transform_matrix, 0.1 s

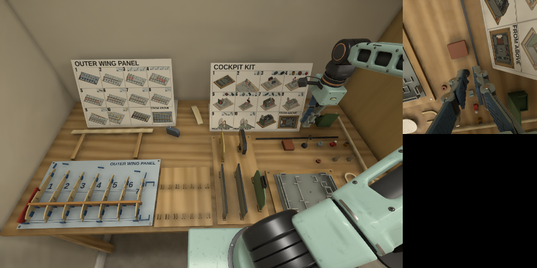R 490 -283 991, -1 0 -100, 100 1 -1, 14. Base. Head -1 52. Camera -5 135 1535, 62 -1 -78, -1 -100 0
matrix: -0.013 1.000 -0.006 0.490 1.000 0.013 0.002 -0.283 0.002 -0.006 -1.000 0.991; gripper: 0.014
base: 0.000 0.000 0.000
head: -0.010 0.899

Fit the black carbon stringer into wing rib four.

matrix: -0.013 1.000 -0.004 0.504 1.000 0.013 0.000 -0.287 0.001 -0.004 -1.000 0.958
